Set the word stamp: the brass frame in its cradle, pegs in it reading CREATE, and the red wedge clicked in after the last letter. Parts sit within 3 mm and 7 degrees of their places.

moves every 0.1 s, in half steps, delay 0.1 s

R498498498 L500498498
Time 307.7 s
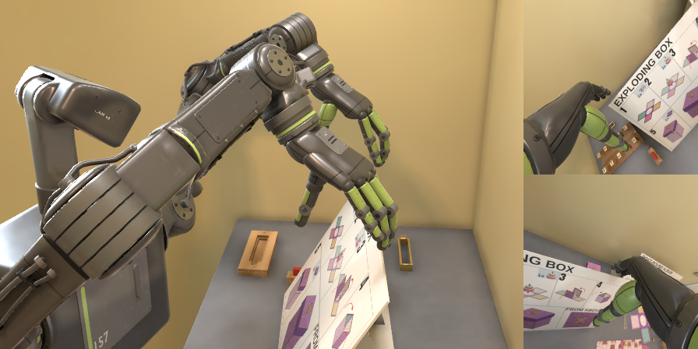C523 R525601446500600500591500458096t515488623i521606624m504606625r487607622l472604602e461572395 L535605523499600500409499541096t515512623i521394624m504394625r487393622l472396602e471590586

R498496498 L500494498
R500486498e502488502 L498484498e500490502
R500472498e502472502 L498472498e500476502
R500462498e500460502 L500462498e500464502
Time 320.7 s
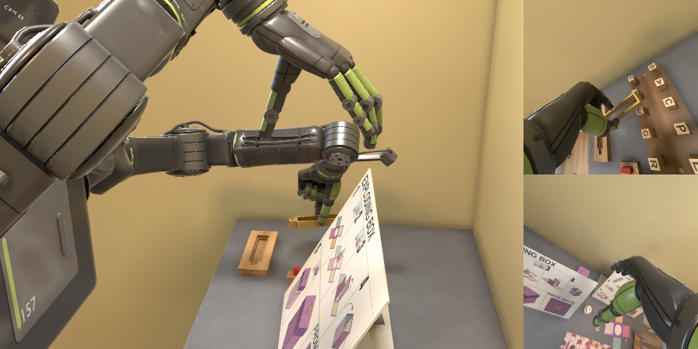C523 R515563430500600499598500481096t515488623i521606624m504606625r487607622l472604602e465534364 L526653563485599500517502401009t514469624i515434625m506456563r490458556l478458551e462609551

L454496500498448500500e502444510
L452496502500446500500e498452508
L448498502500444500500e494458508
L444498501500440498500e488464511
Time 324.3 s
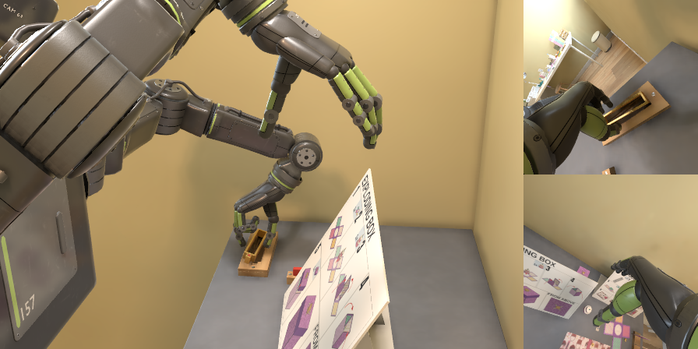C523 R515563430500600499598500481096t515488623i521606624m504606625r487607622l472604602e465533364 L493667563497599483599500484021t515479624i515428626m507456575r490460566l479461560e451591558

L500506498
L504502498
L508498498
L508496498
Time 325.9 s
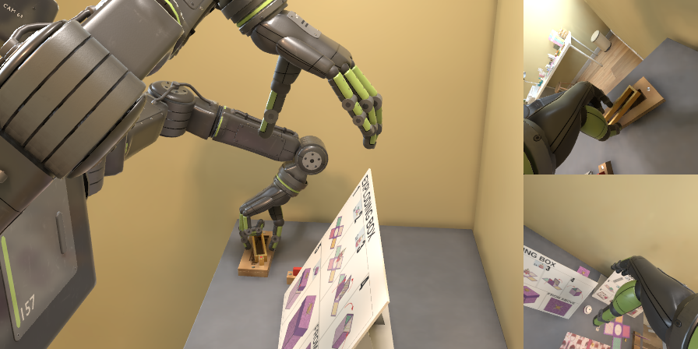C523 R515563430500600499598500481096t515488623i521606624m504606625r487607622l472604602e465533364 L496668563497599484599500483021t515479624i515427626m507456575r490460566l479461560e454592557

hold
hold
hold
L500498498
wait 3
L496496502496490500500
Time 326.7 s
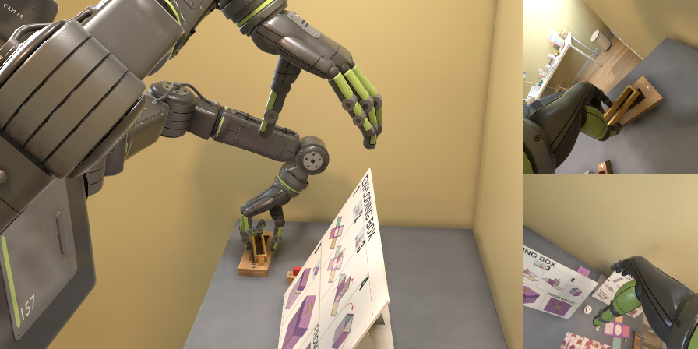C523 R515563430500600499598500481096t515488623i521606624m504606625r487607622l472604602e465533364 L496668563497599484599500483021t515479624i515427626m507456575r490460566l479461560e454592557

L496496504490478500500
L496496506488474501500
L496496506490476500500
L496496504492480500500
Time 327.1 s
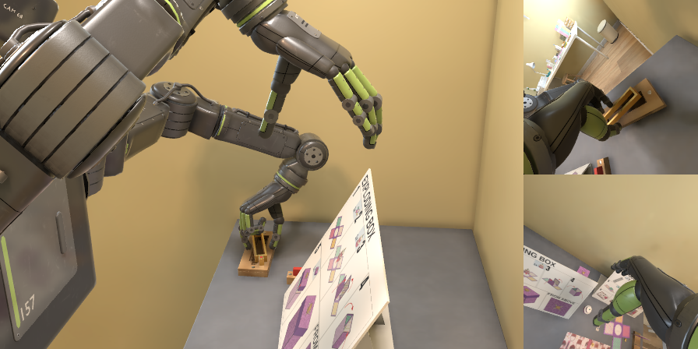C523 R515563430500600499598500481096t515488623i521606624m504606625r487607622l472604602e465533364 L496668563499597478600500496021t515479624i515427626m507456575r490460566l479461560e455592556

L496496502494484500500
hold
hold
hold
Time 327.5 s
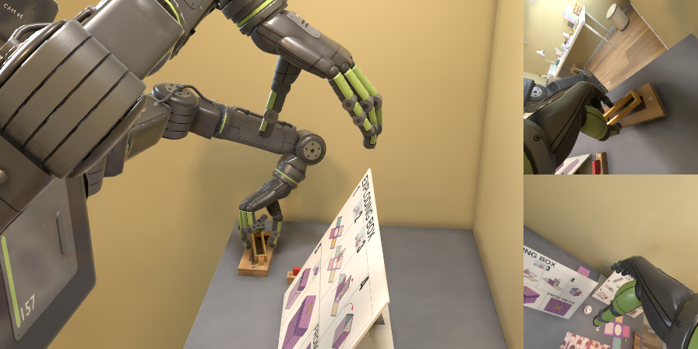C523 R515563430500600499598500481096t515488623i521606624m504606625r487607622l472604602e465533364 L496668564502596473600501508021t515479624i515427626m507456575r490460566l479461560e455593556

Lt500494500i500506500
hold
Lt500495500i500506500
Lt500496500i501506500
Lt500496500i500501500
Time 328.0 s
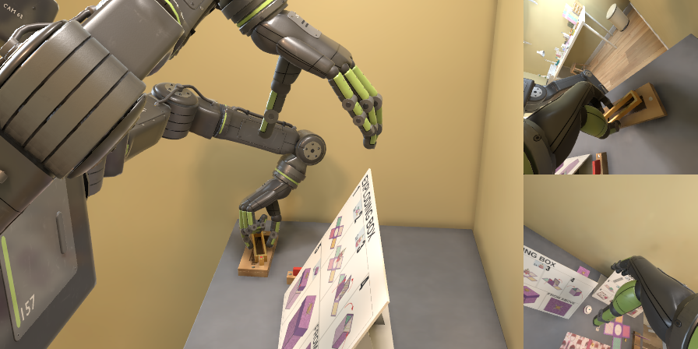C523 R515563430500600499598500481096t515488623i521606624m504606625r487607622l472604602e465533364 L496668564501596473600501508013t515473624i515432626m507456575r490460566l479461560e455593556

Lt500496500
Lt500497499i500507498m500500499l500500499
Lt500494498i501512497m500500497r500500498l500500498
Lt501492497i502514496r500500497l501500497
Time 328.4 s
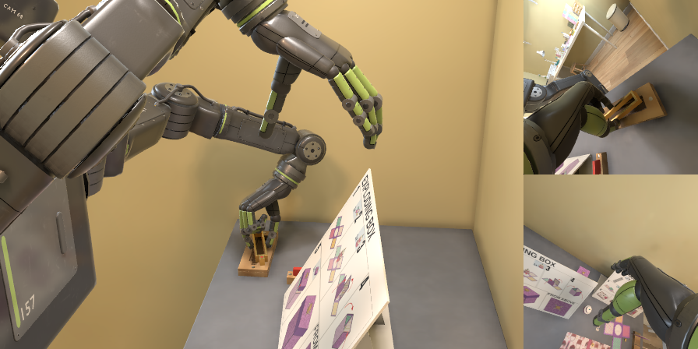C523 R515563430500600499598500481096t515488623i521606624m504606625r487607622l472604602e465533364 L496668564501596473600501508010t515471624i515435626m507456574r490460566l478461559e455593556

Lt501490497i502511497m500500497r500500497
Lm500500497r500500497l501499497
Lm500500497r500500497
Lm500500497r500500497l500500498
Lm500500497r500500497l500500498
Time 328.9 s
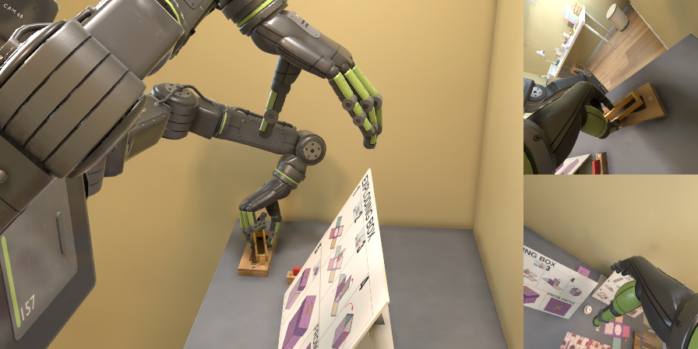C523 R515563430500600499598500481096t515488623i521606624m504606625r487607622l472604602e465533364 L496668564501596473600501508010t515472624i516437625m507456570r490460561l479460555e455593556

hold
Lm500500497r500499497l500499498
L498494498
L498490498m500500497l500499498
L496488500500504498500
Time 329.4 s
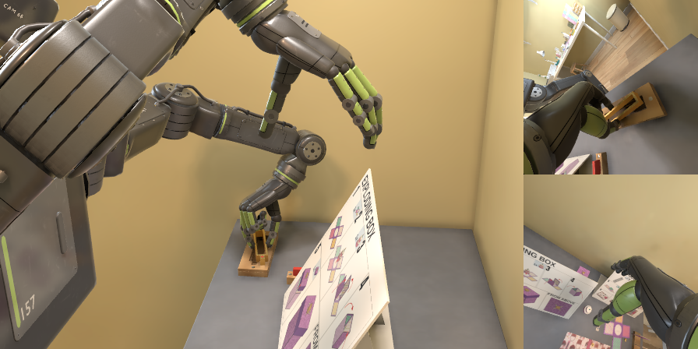C523 R515563430500600499598500481096t515488623i521606624m504606625r487607622l472604602e465533364 L496668564501596473600501508010t515472624i516437625m507456565r490459557l478460552e455593556

L496492500500512498500m500499498r499499499l500499499
L498494502500520500500
L498496502500524500500
L498496500500522500500
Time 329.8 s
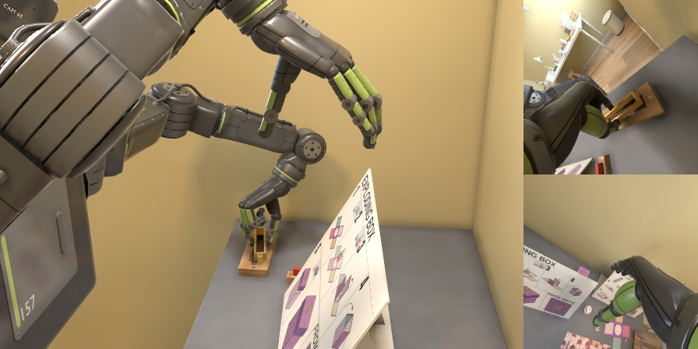C523 R515563430500600499598500481096t515488623i521606624m504606625r487607622l472604602e465533364 L495667565500596473600500499010t515472624i516437625m507455563r490458556l478458551e455592556

L498496500502516500500
L498496500502512500500
hold
L498496498500502498500
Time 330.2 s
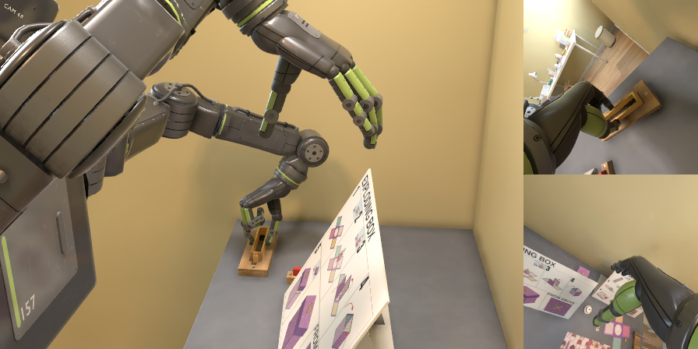C523 R515563430500600499598500481096t515488623i521606624m504606625r487607622l472604602e465533364 L495667565496596474599500486010t515472624i516437625m507455563r490458556l478458551e455592556

hold
hold
L498496498500500500500
L496498498498500502500
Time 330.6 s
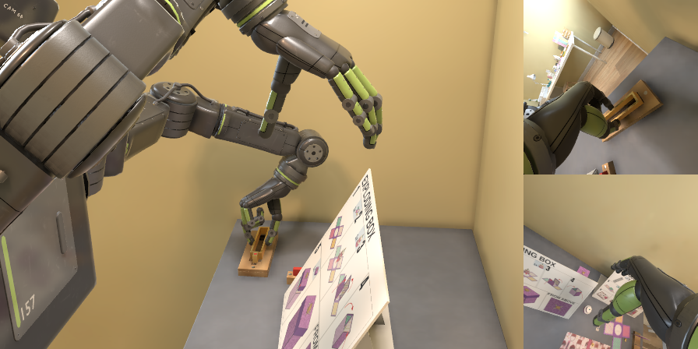C523 R515563430500600499598500481096t515488623i521606624m504606625r487607622l472604602e465533364 L495667565496596474599500485010t515472624i516437625m507455563r490458556l478458551e454592556

L494502498498500504500
L494504498
L496504498
L498502498
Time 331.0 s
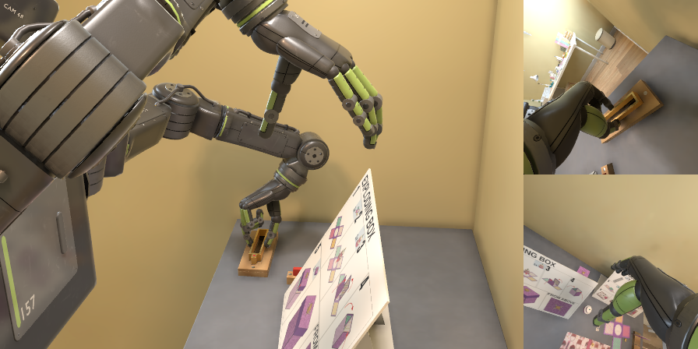C523 R515563430500600499598500481096t515488623i521606624m504606625r487607622l472604602e465533364 L495668565495596473599501485010t515472624i516437625m507455563r490458556l478458551e455593556

L498500498
hold
L498498498
hold
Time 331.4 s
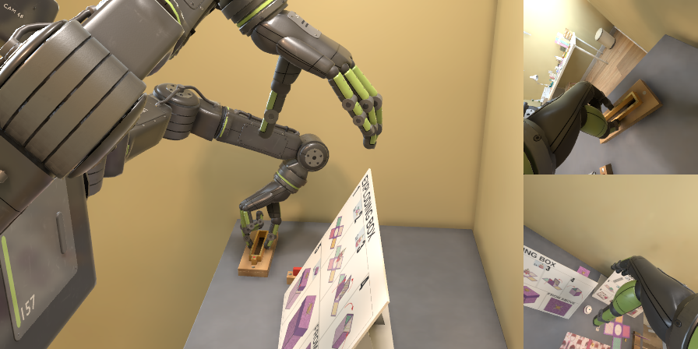C523 R515563430500600499598500481096t515488623i521606624m504606625r487607622l472604602e465533364 L495669565495596473599501485010t515472624i516437625m507455563r490458556l478458551e456593556

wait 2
Lt501495499i501505499r500499500
Lt501500500i500501500r500500499
Lt500502500i500498500r500501500
Lt500504500i500496500r500501500
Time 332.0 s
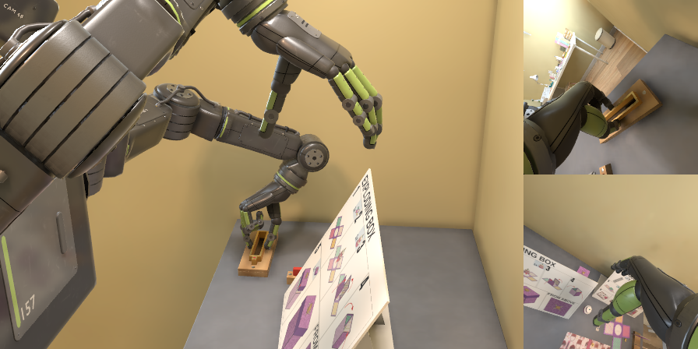C523 R515563430500600499598500481096t515488623i521606624m504606625r487607622l472604602e465533364 L495669565495596473599501485011t516472624i516436626m507455563r490458556l478458551e456593556

L498498498t499504500i500496500
Lt500502500i500496500m500501502r500500501l500501501
Lt500501500m500501506r500500504
Li500498500r500501503l501503503
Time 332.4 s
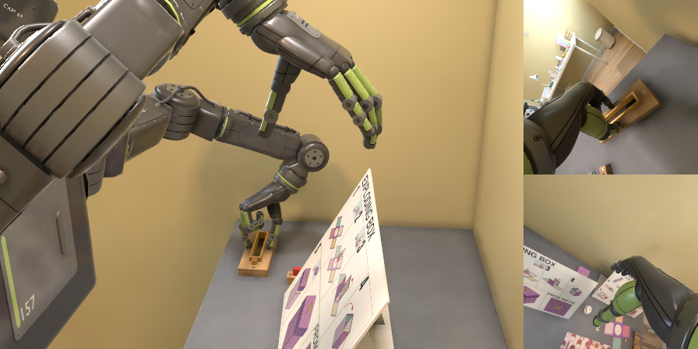C523 R515563430500600499598500481096t515488623i521606624m504606625r487607622l472604602e465533364 L495669565495596473599501485017t515476624i516432626m507455563r490459556l478459551e456593556

L498488498500504500500m500500504l501502503
L500470498502514500500r500500502l501500502
L512456499504530498500m500500503r500499503l501500502
L528450501504552498500m499500504r500500504
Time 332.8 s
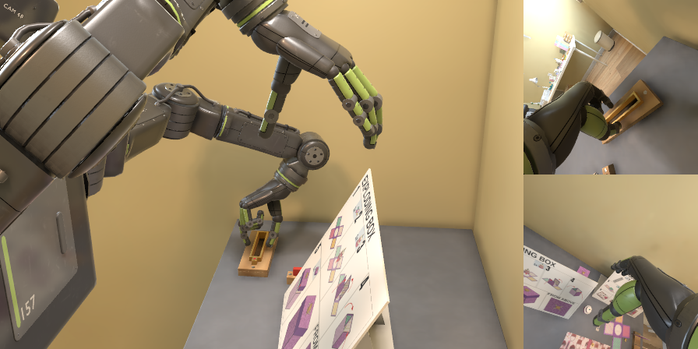C523 R515563430499600499598500481096t515488623i521606624m504606625r487607622l472604602e465533364 L495666565493596474598501480018t515477624i516430626m507456569r490460560l478461554e455592556

L540456502504566498500t500498500i500503500m499500504r500501505l500500505
L548468502504572496500t500493499i500507499m500500501r500500502l500500502
L550480502504574494500t500498500i500502500m500500502r500500502l500500503
L548488502506574494500t500495499i500506499m500501500r500500499l501500500
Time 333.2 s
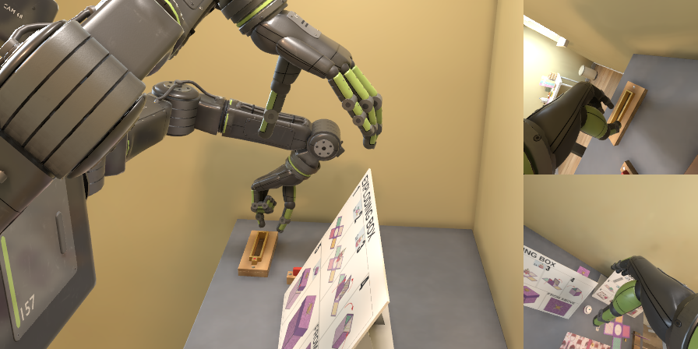C523 R515563430500600499598500481096t515488623i521606624m504606625r487607622l472604602e465533364 L503658566485597481579500439014t516474624i516433625m506456573r490460565l479461558e457591556

L546492502504574494500t499501500i499499500m500500501r500500501l500500501
L544494502502574492500
L540494502502572492500t500502501l500500501
L540496502502572492500
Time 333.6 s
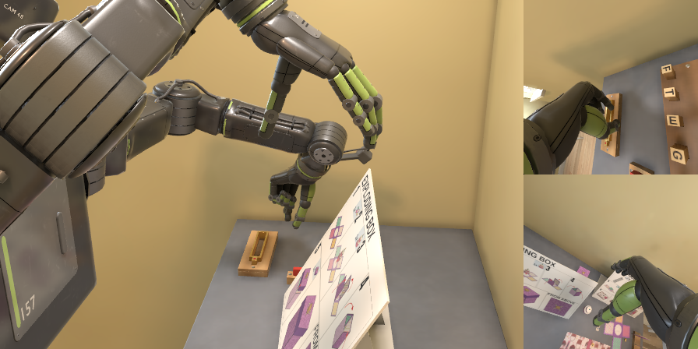C523 R515563430499600499598500481096t515488623i521606624m504606625r487607622l472604602e465533364 L514656567482598492534499406012t515472624i515434625m506457574r490460566l478461559e457591556

L540496500502574492500
L538496502500574492500
L538496502498574492500
L540498504498572492500
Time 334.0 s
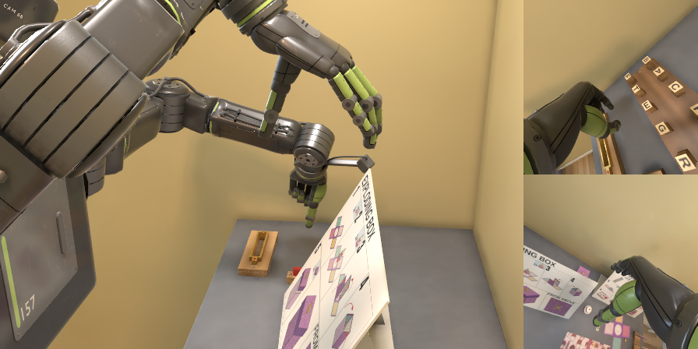C523 R515563430500600499598500481096t515488623i521606624m504606625r487607622l472604602e465533364 L523656568486599502479499402013t515473624i515433625m506456574r490460566l479461560e451590558

L540498504498572494500
L540496504498574494500
L542496504496574494500
L544498506494572494500
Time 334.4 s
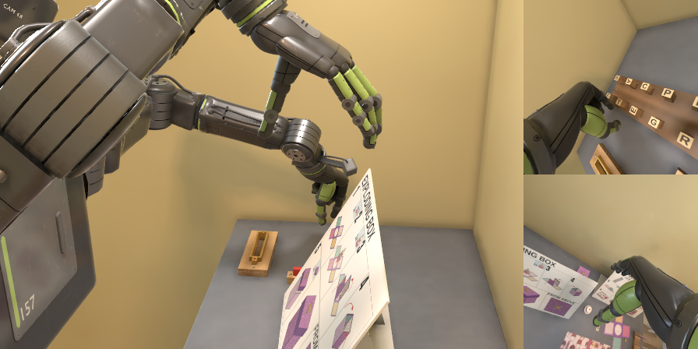C523 R515563430500600499598500481096t515488623i521606624m504606625r487607622l472604602e465533364 L533656569492599506430498429013t515473624i515433625m506456574r490460566l479461560e445589559

L544498506494568494500
L544498506494562496500
L542498506494558498500
Re500500504 L544498504496556498500e551504486
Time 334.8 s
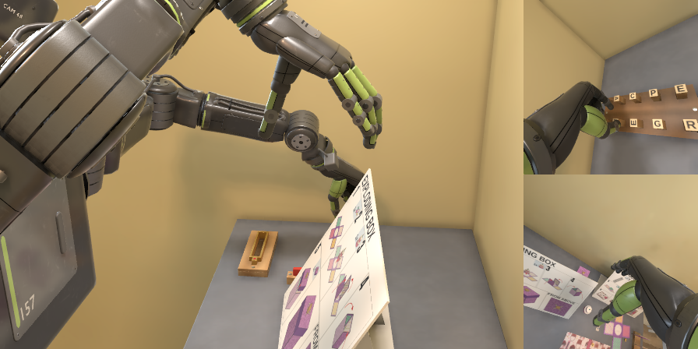C523 R515563430500600499598500481096t515488623i521606624m504606625r487607622l472604602e465533364 L543657570497600504404498473013t515473624i515433625m506456574r490460566l479461560e447590559

L546500506498552496500
L538500504498540496500
L518514499498526498500
L508510498500514498500
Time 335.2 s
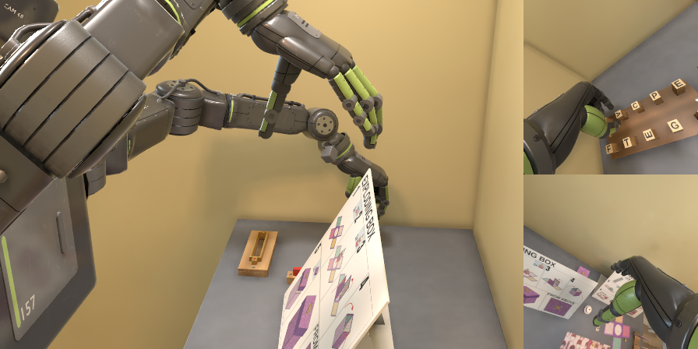C523 R516563430500600499598500481096t515488623i521606624m504606625r487607622l472604602e465533364 L553658572499600502400499509013t515473624i515433625m506456574r490460566l479461560e460591555

hold
L496498498
L496498498
hold
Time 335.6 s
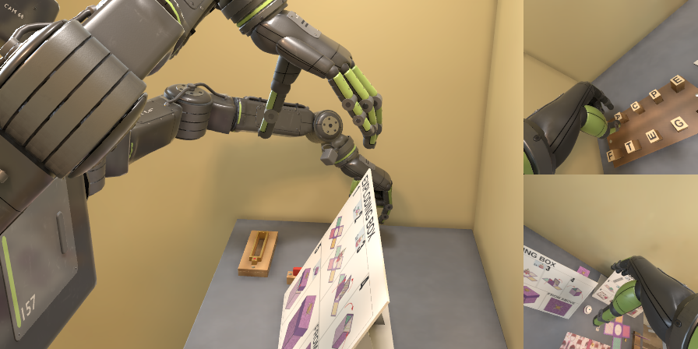C523 R515563430500600499598500481096t515488623i521606624m504606625r487607622l472604602e465533364 L555659572500600502401500515013t515473624i515433625m506456574r490460566l479461560e462592553

hold
hold
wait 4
L496494496
hold
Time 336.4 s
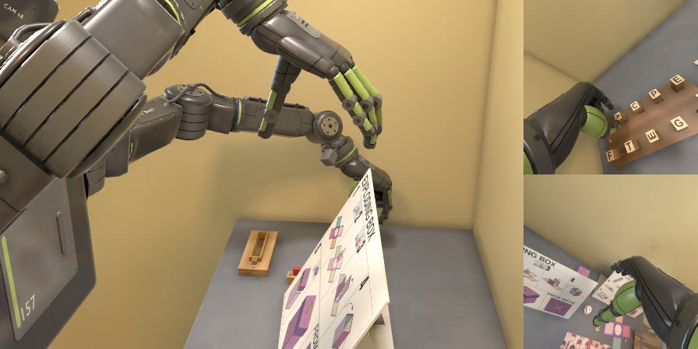C523 R515563430500600499598500481096t515488623i521606624m504606625r487607622l472604602e465533364 L555660572500600502401500515013t515473624i515433625m506456574r490460566l479461560e462592553

hold
hold
L496502498
L496510498t500494500i500504500
L496518498500500502500
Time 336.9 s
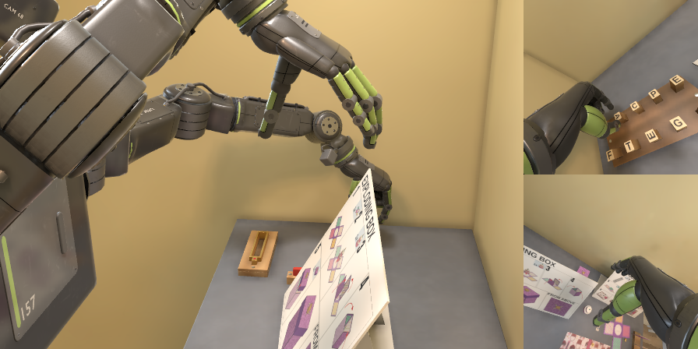C523 R515563430500600499598500481096t515488623i521606624m504606625r487607622l472604602e465533364 L554660572500600502401500515013t515473624i515433625m506456574r490460566l479461560e462592553

L496520498t500494500i501505500
L496516496t500495500i501505500
L496510496t500496500
Lt500498499i500502499
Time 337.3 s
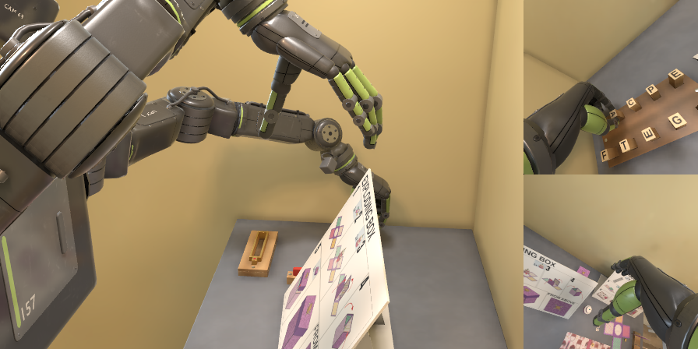C523 R516563430500600499598500481096t515488623i521606624m504606625r487607622l472604602e465533364 L554664572499600502401499515004t515467625i516438626m506456574r490460566l479461560e463594553

L496500498t500494498i500506498m500500499r500500499l500500499
Lt501490497i501510497m500500497r500500497l501500497
Lt501489497i502511497
Lt501489497m500500497r500500497l501499497
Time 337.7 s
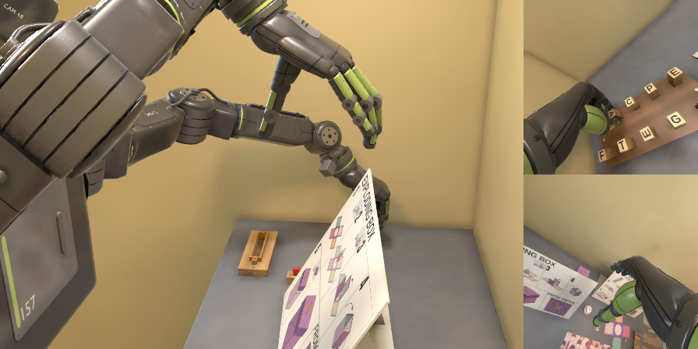C523 R515563430500600499598500481096t515488623i521606624m504606625r487607622l472604602e465533364 L554665572499600502401499515003t515466624i515439625m506456573r490460565l479461558e463594553

L498494498t501489496m500500497r500500497l501499497
L498476498500498500500m500500497r500500497
L494454496500494500500i501511496m500500497r500500497l500500498
L474436493500478500500
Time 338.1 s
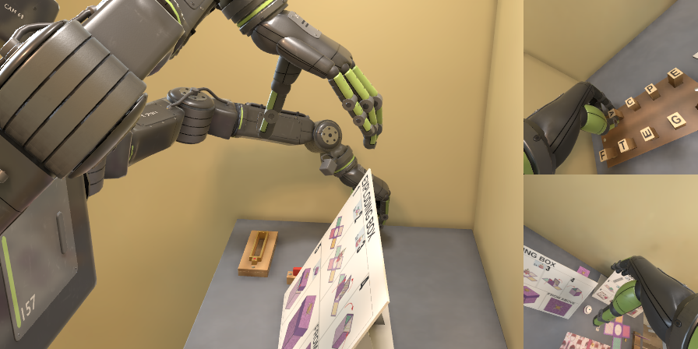C523 R516563430499600499598500481096t515488623i521606624m504606625r487607622l472604602e465533364 L554664572499600502401499515002t515465624i516439625m507456569r490460561l479460555e463594553

L450428492500460500500m500500497r500499497l500500498
L432442491500448500500
L423464489498444500500t501489497m500500497l500499498
L419480490498438500500r500499499
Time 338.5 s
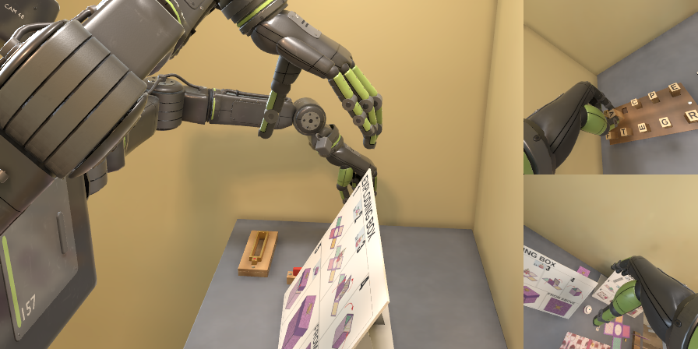C523 R515563430500600499598500481096t515488623i521606624m504606625r487607622l472604602e465533364 L545651571498600502401498489002t515465624i516440625m507456565r490459558l479460552e447589559

L413490490498430500500e428502509
Re502504508 L407494488500424500500m500499499r499499499l500499499e434506505
L403496488500422500500e446506498
L401498488498422500500
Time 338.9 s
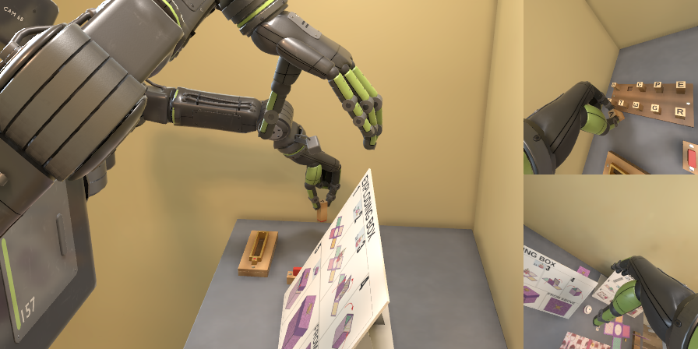C523 R515563430499600499598501481096t515488623i521606624m504606625r487607622l472604602e465534364 L526648569499600500419499441003t515466624i516440625m507456563r490458557l478459551e430589561

L395502487498422502500
L399510489498428502500
L413524490498440500500
L434536493498456502500
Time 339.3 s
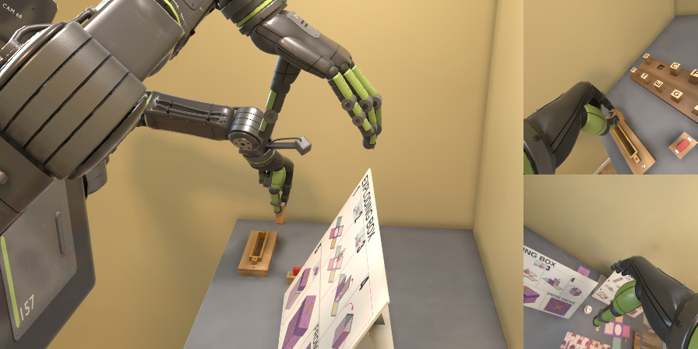C523 R515563430500600499598500481096t515488623i521606624m504606625r487607622l472604602e465534364 L504649567500600499463499407003t515466624i516440625m507455563r490458556l478458551e420589561

L464536496498474502500e498504498
L488528497500488502500e504504502
L498514498500496502500e506502502
L500504498
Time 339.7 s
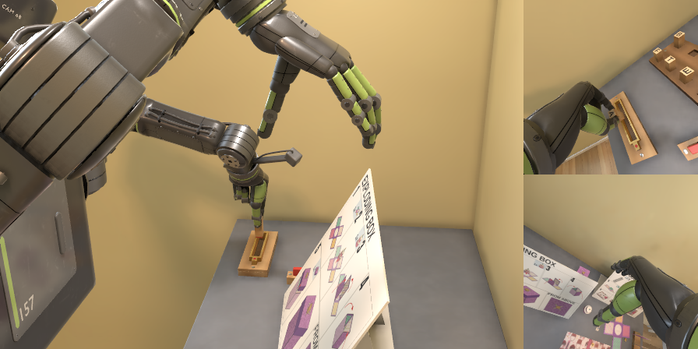C523 R515563430500600499598500481096t515488623i521606624m504606625r487607622l472604602e465534364 L495656566501600499485499401003t515466624i516440625m507455563r490458556l478458551e419590561

hold
hold
L498498498
hold
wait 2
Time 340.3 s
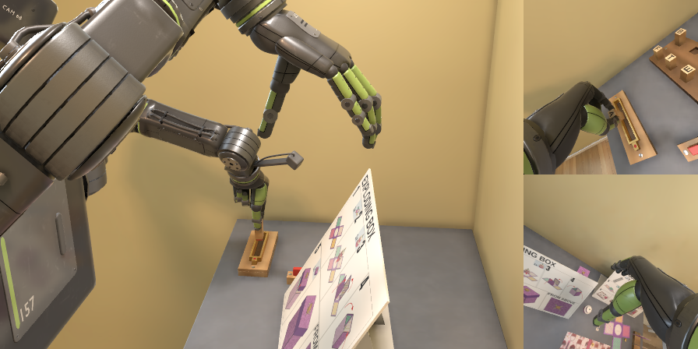C523 R515563430500600499598500481096t515488623i521606624m504606625r487607622l472604602e465534364 L495657566500600498486498401003t515466624i516440625m507455563r490458556l478458551e419590561

hold
L500498498
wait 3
L500500498
L500502496
L498504496502500502500
L498506496
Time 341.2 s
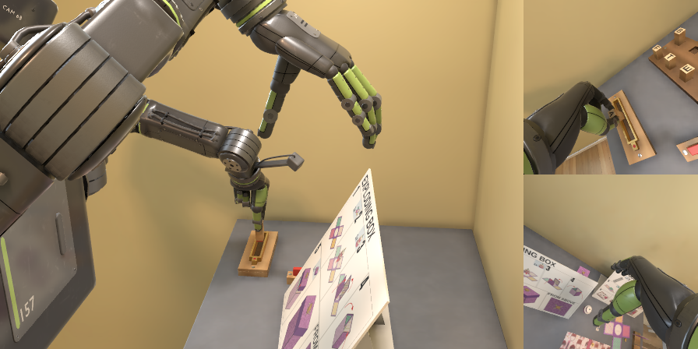C523 R515563430500600499598500481096t515488623i521606624m504606625r487607622l472604602e465534364 L495658566500600499486498401003t515466624i516440625m507455563r490458556l478458551e420590561

L498506496
L498504496502500500500
L498504496
L500504498
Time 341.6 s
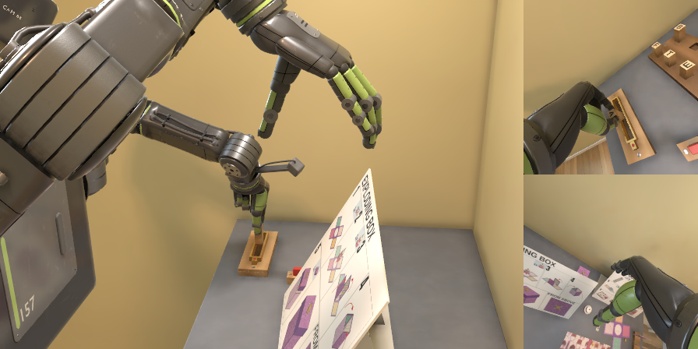C523 R515563430500600499598500481096t515488623i521606624m504606625r487607622l472604602e465534364 L495660565499600500485500401003t515466624i516440625m507455563r490458556l478458551e421589561

L500506498
L498508498
L498508498
L500508498
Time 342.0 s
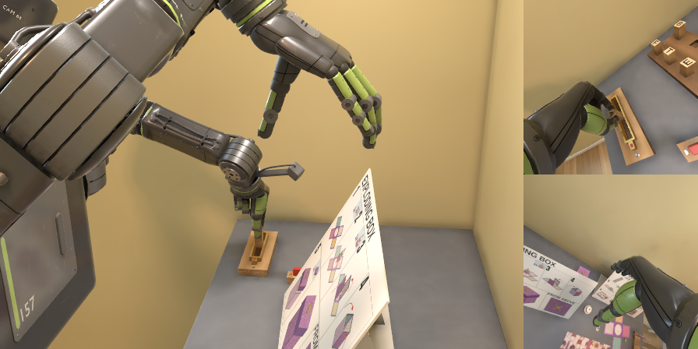C523 R515563430500600499598500481096t515488623i521606624m504606625r487607622l472604602e465534364 L495662565499600500486500401003t515466624i516440625m507455563r490458556l478458551e421589561

L500508498
L498508498t501490497i502509497r500499500
L498508498t500496499i500504499
L500508498t500501500i500499500r500501500
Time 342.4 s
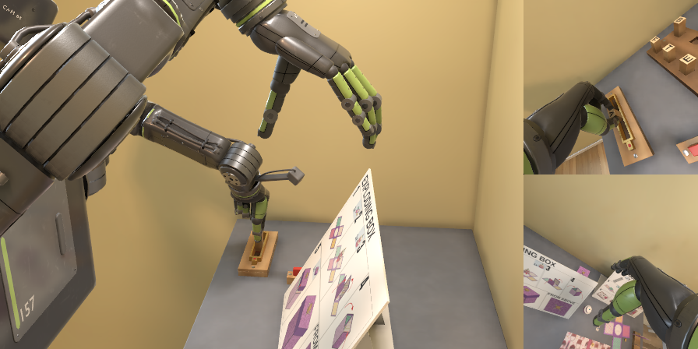C523 R515563430500600499598500481096t515488623i521606624m504606625r487607622l472604602e465534364 L495664565499600500486500401003t515466624i516439625m507455563r490457556l478458551e422589561

L500506498t500503500i500497500r500501500
Lt500505500i500496500
Lt500507500i499494500m500502503r500500503l501502502
Lt500505500i499497500m500501504r500501504l501502505
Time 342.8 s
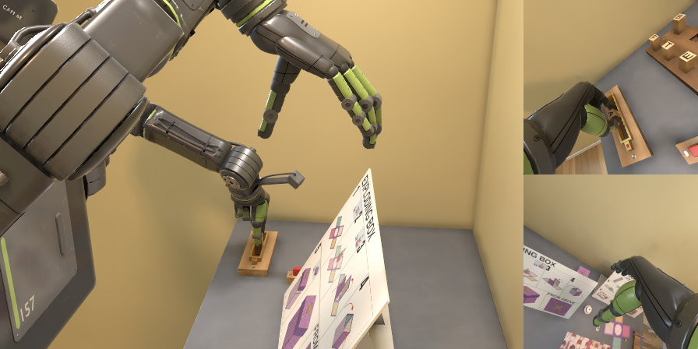C523 R515563430500600499598500481096t515488623i521606624m504606625r487607622l472604602e465534364 L495666565499600500485500401009t515470624i515435625m507455563r490458556l478459551e423589561

Lm500502507r500503504l500501504
L498496498m500502505r500501506l500501506
L498482498m499500506
L502464498
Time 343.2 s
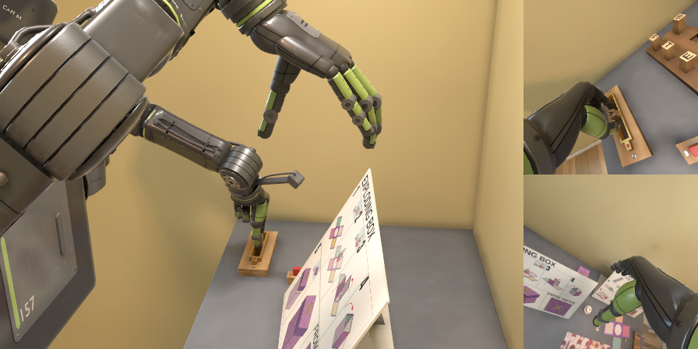C523 R515563430500600499598500481096t515488623i521606624m504606625r487607622l472604602e465534364 L495665565499600500485500401013t515474624i515433625m507458570r490460563l478461557e423589561

L530456497500500498500m500498503r500500502
L562458495500500494500l501500501
L588474494498500492500
L598490492498500490500
